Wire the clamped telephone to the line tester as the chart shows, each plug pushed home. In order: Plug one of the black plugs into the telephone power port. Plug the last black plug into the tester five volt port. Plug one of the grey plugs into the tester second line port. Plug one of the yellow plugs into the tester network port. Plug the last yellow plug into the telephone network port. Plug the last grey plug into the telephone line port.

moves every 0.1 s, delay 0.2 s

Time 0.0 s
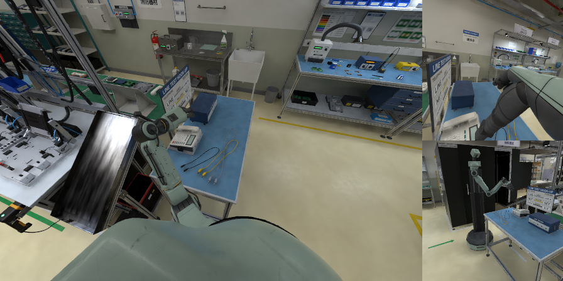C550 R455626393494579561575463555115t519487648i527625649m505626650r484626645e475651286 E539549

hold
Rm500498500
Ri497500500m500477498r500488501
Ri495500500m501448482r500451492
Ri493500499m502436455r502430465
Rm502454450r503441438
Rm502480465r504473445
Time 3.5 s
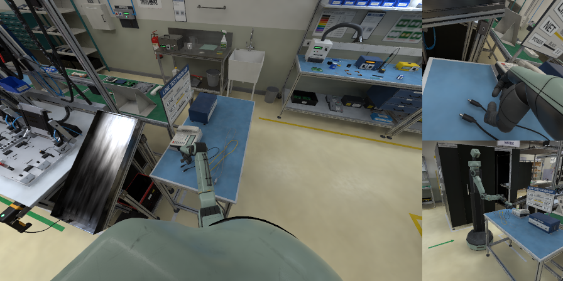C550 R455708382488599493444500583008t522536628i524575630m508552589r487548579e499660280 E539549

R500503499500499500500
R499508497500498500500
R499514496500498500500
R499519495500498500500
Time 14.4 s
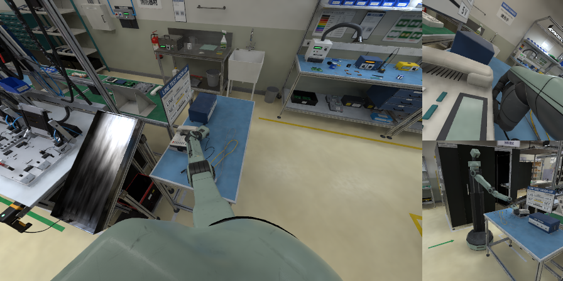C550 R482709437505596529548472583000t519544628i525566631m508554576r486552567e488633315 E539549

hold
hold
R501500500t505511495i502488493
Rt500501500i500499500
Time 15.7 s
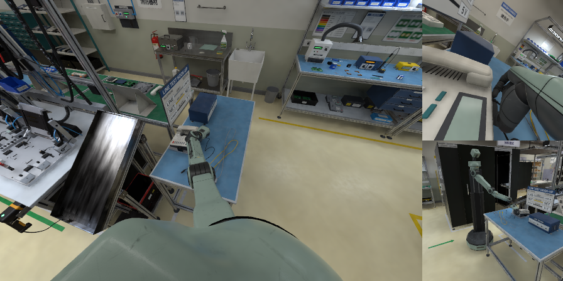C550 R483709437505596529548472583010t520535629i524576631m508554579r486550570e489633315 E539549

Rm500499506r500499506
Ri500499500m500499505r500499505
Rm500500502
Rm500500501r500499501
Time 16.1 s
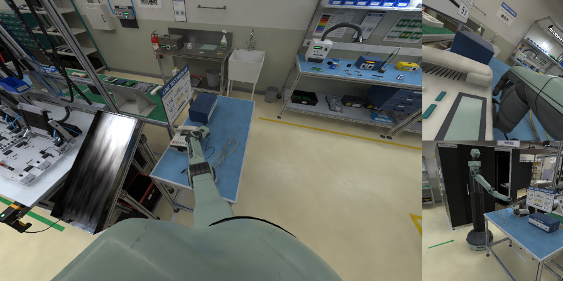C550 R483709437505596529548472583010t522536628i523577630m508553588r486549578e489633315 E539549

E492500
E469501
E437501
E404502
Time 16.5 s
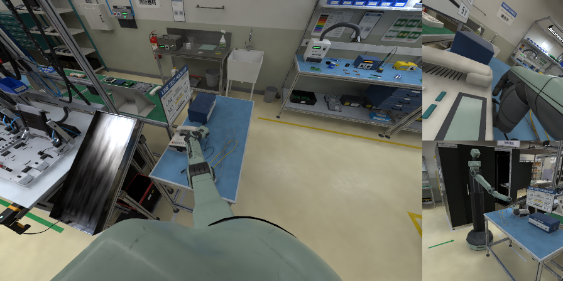C550 R475709436504596529545472585009t522536628i523577630m508553589r486548580e485633314 E536550

E381502
E371502
R500500500500500499500 E378502
E400502
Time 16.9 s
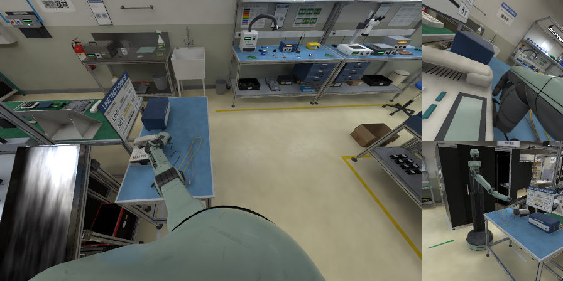C550 R384709403490596528502472596009t522536628i523577630m508553589r486548580e449633299 E510550

E434501
hold
hold
hold
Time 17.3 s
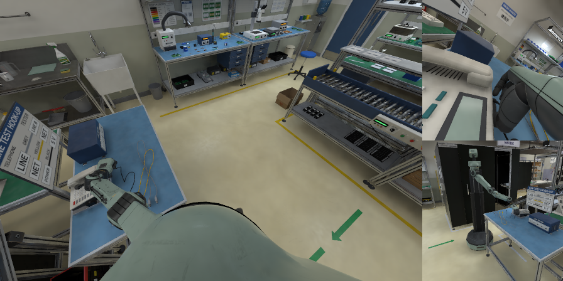C551 R332709353482596523468472591009t522536628i523577630m508553589r486548580e427632278 E489550

hold
hold
hold
R502492501
R504484503
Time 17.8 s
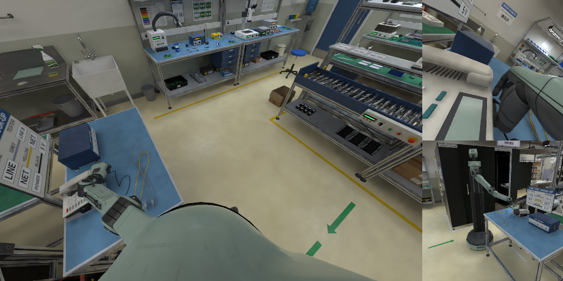C551 R330709350482596523467472590009t522536628i523577630m508553589r486548580e427632277 E488550

R508477505
R512472507
R515466507498503500500
R517457503495510501500
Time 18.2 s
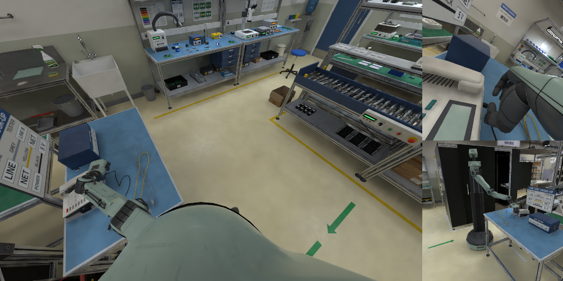C551 R333699352482596523467472590009t522536628i523577630m508553589r486548580e433639275 E488550

R519450499493517501500
R521449495491522500500
R521451495490525500500
R521453495489526500500
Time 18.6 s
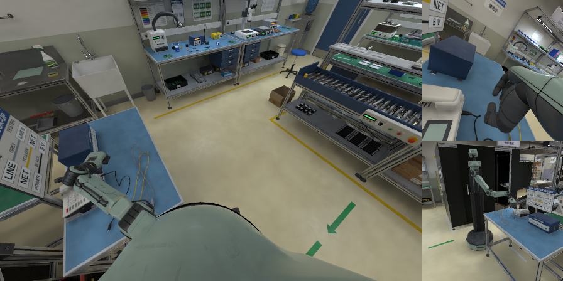C551 R341679352484597517489481598009t522536628i523577630m508553589r486548580e434641274 E488550

R520456496489524500500
R518461497491520500500
R515469497494515499500
R511478498496510499500
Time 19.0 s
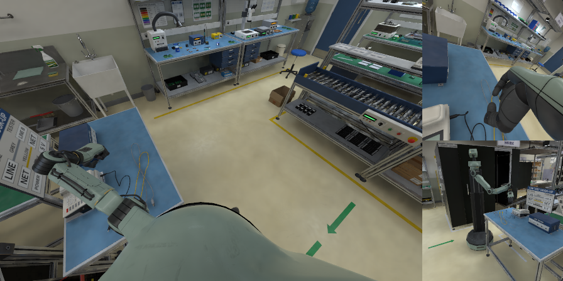C551 R350660350486599508523496597009t522536628i523577630m508553589r486548580e428633277 E488550

R506485499497506499500
R503494500
hold
hold
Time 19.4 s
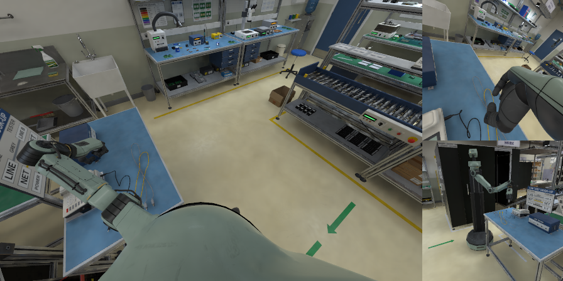C551 R354653349487599505533500595009t522536628i523577630m508553589r486548580e426630279 E488550

hold
B500500499
B500500496
B500500490
B500500483
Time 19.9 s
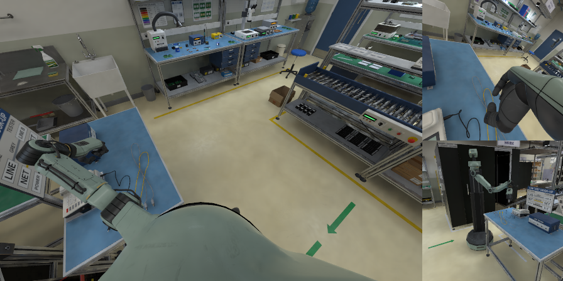C551 R354653349488599505533500595009t522536628i523577630m508553589r486548580e426630279 E488550

B500500478
B500500473
R501499501 B500500467
R501499501500501500500 B500500461
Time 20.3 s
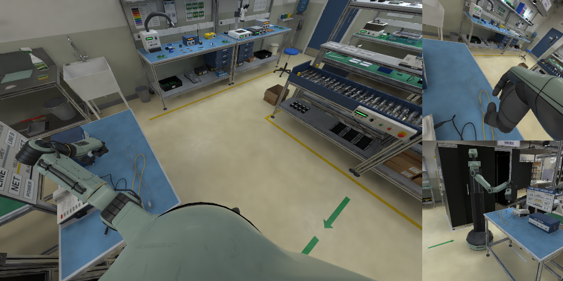C551 R354653349488599505533500595009t522536628i523577630m508553589r486548580e426630280 E488550

B500500457
B500500453
B500500449
R501500500 B500500445
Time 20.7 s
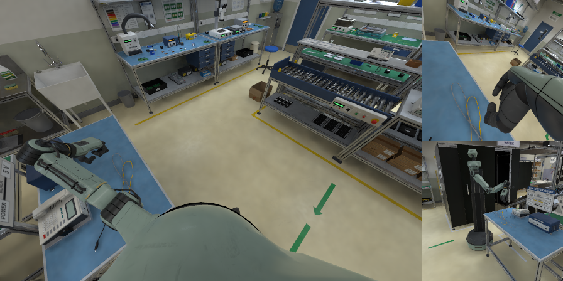C551 R354653349488599505533500594009t522536628i523577630m508553589r486548580e427629281 E488550

B500500441
R501500501 B500500438
B500500436
B500500435
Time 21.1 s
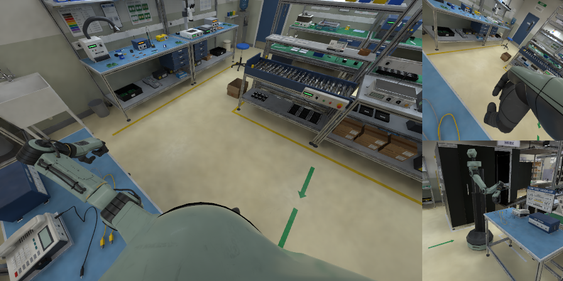C551 R354653349488599505533500594009t522536628i523577630m508553589r486548580e427629281 E488550

B500500433
B500500432
B500500431
B500500431
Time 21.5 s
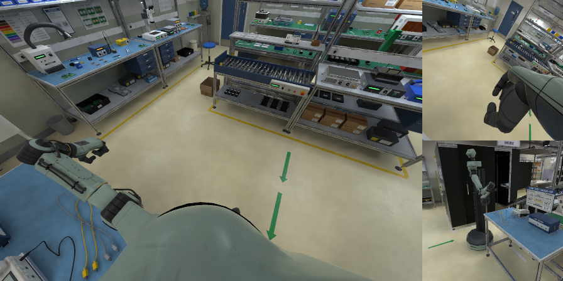C551 R354653349488599505533500594009t522536628i523577630m508553589r486548580e427629281 E488550

B500500432
B500500433
B500500435
B500500437
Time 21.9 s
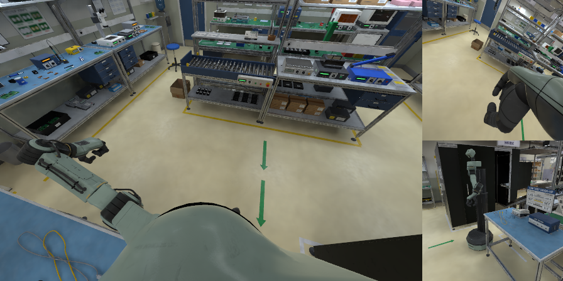C551 R354653349488599505533500594009t522536628i523577630m508553589r486548580e427629281 E488550

B500500439
B500500442
B500500446
R500500499 B500500450
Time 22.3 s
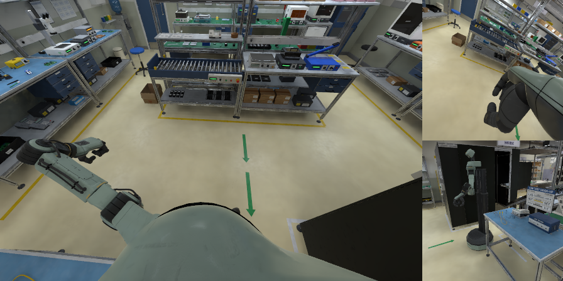C551 R354653349488599505533500594009t522536628i523577630m508553589r486548580e427629281 E488550

B500500453
B500500458
B500500464
B500500469
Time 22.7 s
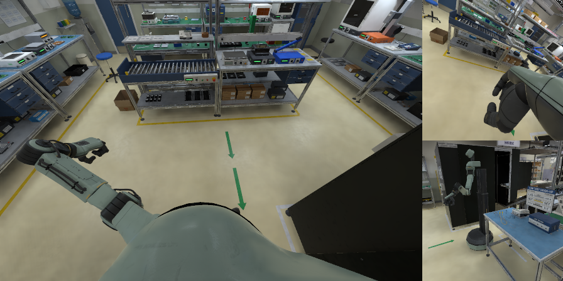C551 R354653349488599505533500594009t522536628i523577630m508553589r486548580e426629280 E488550

R499500499 B500500474
B500500479
B500500485
R500499499 B500500491
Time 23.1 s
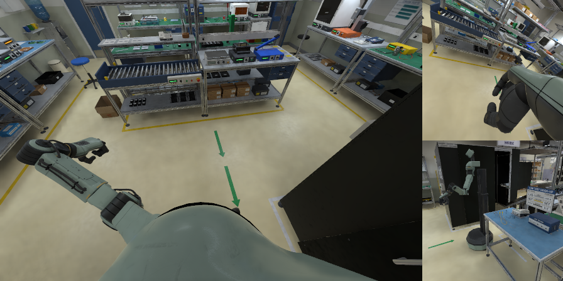C551 R354653349488599505533500594009t522536628i523577630m508553589r486548580e426629280 E488550

hold
B502500502
B505500506
B509500509
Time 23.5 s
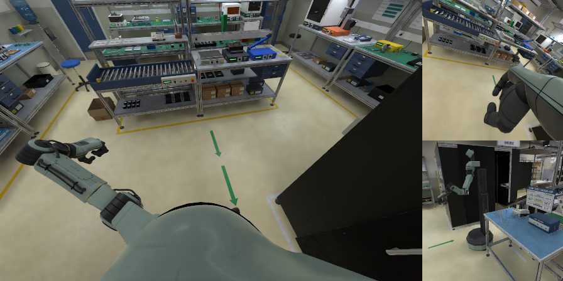C551 R354653349488599505533500594009t522536628i523577630m508553589r486548580e425629279 E488550

B512500512
B516500516
B519500520
B523500523
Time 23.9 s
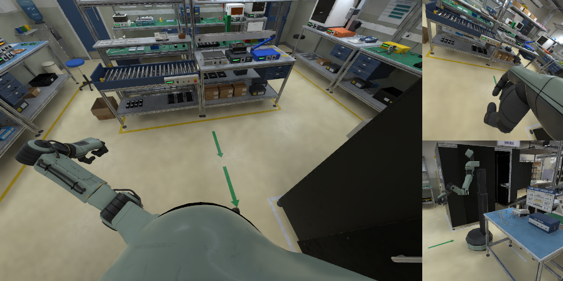C551 R354653349488599505533500594009t522536628i523577630m508553589r486548580e425629280 E488550

R499501500500499500500 B526501525
R499501500 B529501529
B532501531
B535501533
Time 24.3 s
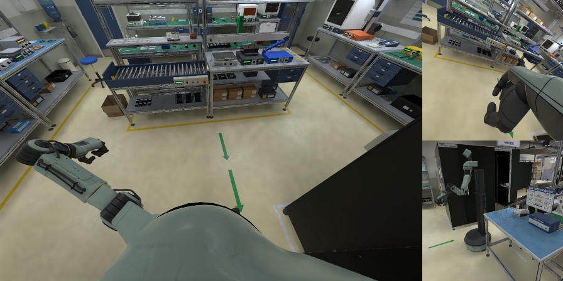C550 R354653349488599505533500595009t522536628i523577630m508553589r486548580e424630280 E488550

B538501536
B541502540
R499500500 B543502543
B546502544
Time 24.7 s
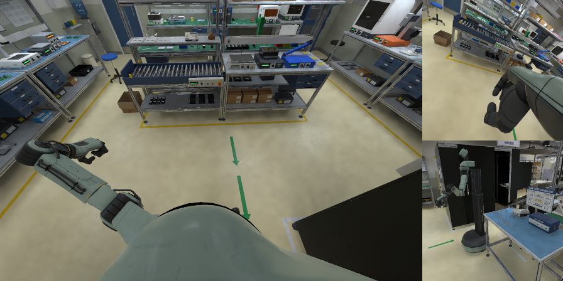C550 R354653349488599505533500595009t522536628i523577630m508553589r486548580e424630280 E488550

B549502546
B551502549
B553503551
B555503554
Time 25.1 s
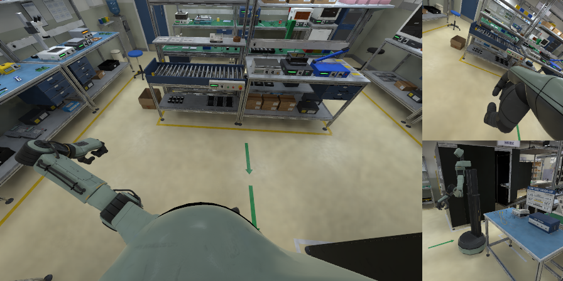C550 R353653348488599505533500595009t522536628i523577630m508553589r486548580e424630280 E488550

B557503555
B559503556
B561504558
B562504560
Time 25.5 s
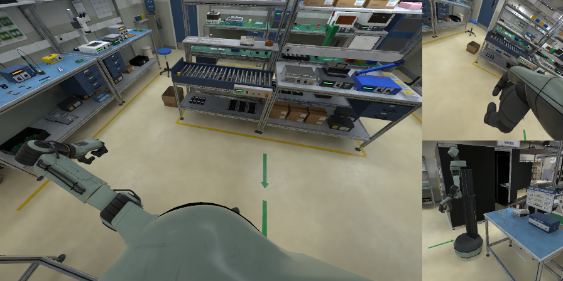C550 R353653348488599505533500595009t522536628i523577630m508553589r486548580e423630281 E488550

B563504560
B564504560
B565504562
B566504563
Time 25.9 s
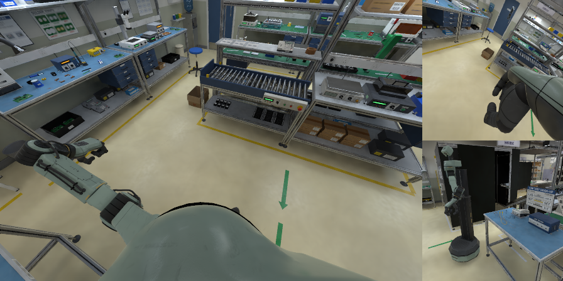C551 R353653348488599505533500595009t522536628i523577630m508553589r486548580e423630281 E488550

B567504564
B567505565
B567505565
B567504563
